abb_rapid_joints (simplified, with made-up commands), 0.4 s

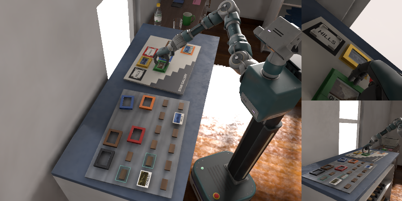R joints 46 115 -87 102 59 -20 59, 294 -631 43, 0 -1 -100, 78 -62 1, 53, tips 15 13 124, 23 81 125, 6 81 125, -10 40 67, -22 39 60. Torso joints 714. Base. Camera 792 577 1144, -22 -62 -75, -95 32 1
MoveAbsJ [45.5,114.9,-86.9,102.2,58.6,-19.7,59.1], v10, fine, tool0;
g_MoveTo 53.1;
Set_thumb [14.8,12.8,124.3];
Set_index [23.3,81.1,125.1];
Set_middle [6.3,80.8,125.1];
Set_ring [-9.8,40.2,66.6];
Set_little [-21.6,39.2,59.9];
Set_torso [714.3];
Set_base [0.0,0.0,0.0];

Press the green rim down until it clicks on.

MoveAbsJ [46.8,113.1,-89.3,100.8,55.8,-19.0,61.4], v30, fine, tool0;
g_MoveTo 53.7;
Set_thumb [15.0,12.5,124.3];
Set_index [23.4,80.8,125.6];
Set_middle [6.3,81.2,125.1];
Set_ring [-10.0,40.3,66.1];
Set_little [-20.9,39.3,59.3];
Set_base [0.1,0.1,0.0];
